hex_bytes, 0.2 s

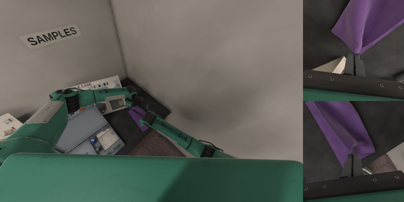R -36 747 352, -12 94 33, 95 1 32, 2. L -184 759 509, -18 98 4, -28 -1 -96, 2. Base. Camera 819, 0 80 60, 100 0 0

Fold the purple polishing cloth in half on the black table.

77174489A800800800FFE7B08AE8AD8058087FAFFF800800800
